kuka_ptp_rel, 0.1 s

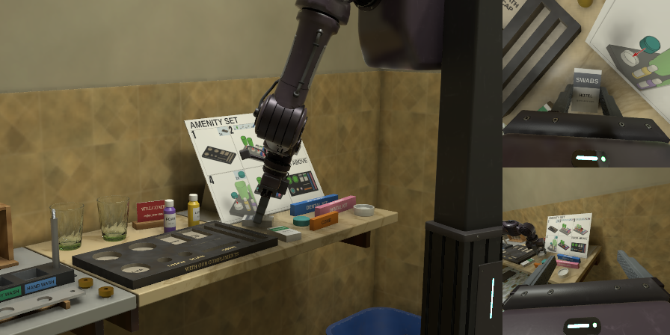R joints -27 80 -45 82 65 52 -95, 358 -407 1039, 70 71 -7, 71 -70 -3, 110. L joints 3 22 -34 89 -7 -78 -82, 435 195 831, 18 26 -95, 82 -57 0, 47. Torso joints 901. Base. Camera -1122 1030 1290, 87 -45 -18, -46 -89 0

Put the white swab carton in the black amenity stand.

R: PTP_REL {A1 -0.03, A2 0.05, A3 -0.02, A4 0.06, A5 0.03, A6 -0.04, A7 -0.03}
L: PTP_REL {A1 -2.24, A2 0.93, A3 3.23, A4 2.98, A5 -2.24, A6 -0.19, A7 -1.67}
L: GRIP(44.8)
